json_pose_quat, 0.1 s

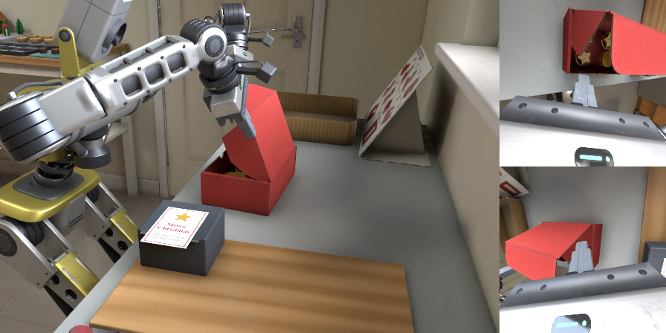R 486 -109 196, 23 47 -85, 23 -88 -42, 0. L 381 150 184, 25 -37 -90, -15 -93 34, 0. Base. Camera 731 -891 480, -27 87 -40, 95 31 2
{"right": {"position": [0.486, -0.109, 0.196], "rotation": [0.233, -0.958, -0.087, -0.143], "gripper": 0.000}, "left": {"position": [0.381, 0.150, 0.184], "rotation": [0.182, 0.972, -0.049, 0.138], "gripper": 0.000}, "base": [0.000, 0.000, 0.000]}

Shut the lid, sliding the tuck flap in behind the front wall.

{"right": {"rotation": [0.234, -0.958, -0.088, -0.141]}, "left": {"position": [0.412, 0.189, 0.193], "rotation": [0.203, 0.967, -0.073, 0.137]}}
